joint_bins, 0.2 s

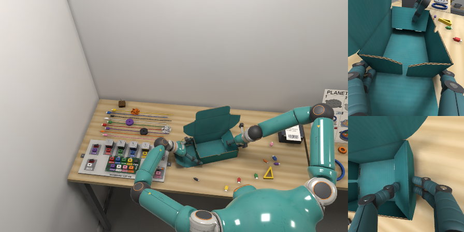R joints 121 57 -119 115 -112 37 11, 518 -109 59, 42 20 -88, -4 -97 -24, 24, tips 0 -20 144, 12 20 146, -12 22 146. L joints 69 54 -58 77 -53 58 -163, 543 95 34, -2 -80 -60, -100 0 3, 126, tips 0 77 144, 12 -81 143, -12 -74 146. Torso joints 460. Base. Camera -320 407 1406, 63 -15 -76, -26 -96 -3

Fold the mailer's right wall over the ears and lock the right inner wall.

129 120 127 129 118 143 138 13 128 130 127 128 126 127 128 127 128 128 128 128 129 128 128 128 245 128 127 128 128 129 129 128 130 129 128 128 128 128
